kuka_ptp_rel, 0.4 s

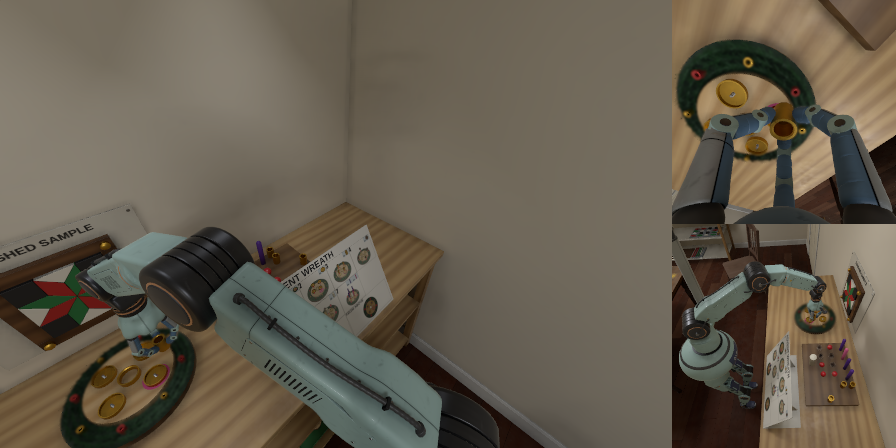R joints -20 53 63 -2 59 -163, 606 224 134, 1 0 -100, -100 -7 -1, 22, tips 0 -19 146, 17 10 146, -16 10 146. Torso joints 315. Base. Camera 30 148 782, 56 -57 -60, -71 -70 0

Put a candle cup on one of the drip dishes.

PTP_REL {A1 -8.35, A2 7.51, A3 -13.31, A4 -0.81, A5 6.01, A6 -2.31}
GRIP(7.5)
